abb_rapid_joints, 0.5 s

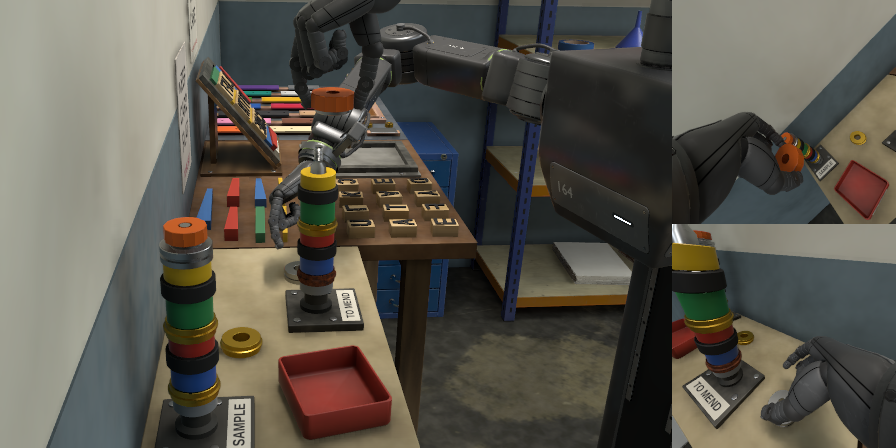R joints 101 76 -112 127 -115 32 -104, 473 -186 917, 0 58 -81, 100 -1 0, 37, tips 12 6 105, 12 73 105, 5 37 55, -8 35 49, -18 35 44. L joints 135 36 -105 87 107 -71 30, 549 119 1194, 0 0 -100, -93 36 0, 20, tips 13 -16 104, 13 -61 105, 5 -37 53, -8 -36 47, -18 -35 42. Torso joints 643. Base. Camera 782 724 1346, -34 -86 -39, -93 36 3
T_ROB_R: MoveAbsJ [101.1,75.9,-112.5,127.0,-114.8,31.7,-104.0], vmax, fine, tool0;
T_ROB_R: g_MoveTo 36.6;
T_ROB_R: Set_thumb [12.3,5.9,104.8];
T_ROB_R: Set_index [12.3,73.0,105.2];
T_ROB_R: Set_middle [5.3,37.2,55.3];
T_ROB_R: Set_ring [-8.0,34.8,49.4];
T_ROB_R: Set_little [-18.4,34.9,43.7];
T_ROB_L: MoveAbsJ [134.9,35.5,-105.5,86.6,107.0,-71.4,29.9], vmax, fine, tool0;
T_ROB_L: g_MoveTo 20.1;
T_ROB_L: Set_thumb [13.3,-16.4,104.3];
T_ROB_L: Set_index [13.0,-60.8,105.4];
T_ROB_L: Set_middle [5.4,-37.4,53.0];
T_ROB_L: Set_ring [-8.2,-35.9,47.3];
T_ROB_L: Set_little [-18.3,-35.2,42.5];
Set_torso [643.3];
Set_base [0.0,0.0,0.0];

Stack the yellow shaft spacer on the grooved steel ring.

T_ROB_R: MoveAbsJ [114.9,66.8,-105.2,126.5,-100.3,45.1,-99.6], vmax, fine, tool0;
T_ROB_R: g_MoveTo 36.2;
T_ROB_R: Set_thumb [12.4,5.7,104.8];
T_ROB_R: Set_index [12.4,72.4,105.3];
T_ROB_R: Set_middle [5.3,36.7,61.5];
T_ROB_R: Set_ring [-8.1,34.2,54.4];
T_ROB_R: Set_little [-17.4,32.5,49.2];
T_ROB_L: MoveAbsJ [134.9,35.5,-105.4,86.4,107.1,-71.5,29.8], vmax, fine, tool0;
T_ROB_L: g_MoveTo 4.9;
T_ROB_L: Set_thumb [14.4,-38.2,98.4];
T_ROB_L: Set_index [15.5,-39.2,98.4];
T_ROB_L: Set_middle [5.4,-37.4,52.9];
T_ROB_L: Set_ring [-8.3,-35.1,48.1];
T_ROB_L: Set_little [-18.0,-35.3,42.3];
Set_base [-0.2,0.0,0.0];
